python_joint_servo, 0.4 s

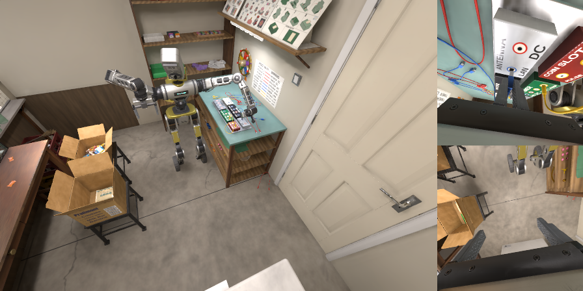R joints -16 135 39 99 -45 96 -147, 370 -283 1192, 0 0 -100, 0 100 0, 110. L joints -53 126 2 79 -54 85 -9, 275 522 884, -64 1 -77, -1 -100 0, 11. Torso joints 395. Base. Camera 1380 -213 1882, -62 27 -73, 38 92 2
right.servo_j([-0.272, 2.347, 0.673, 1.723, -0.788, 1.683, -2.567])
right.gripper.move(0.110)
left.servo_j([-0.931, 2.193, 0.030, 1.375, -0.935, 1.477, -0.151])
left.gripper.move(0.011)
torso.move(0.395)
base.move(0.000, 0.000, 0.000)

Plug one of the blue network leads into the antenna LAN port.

left.servo_j([-0.959, 2.199, 0.040, 1.356, -0.928, 1.482, -0.160])
left.gripper.move(0.000)
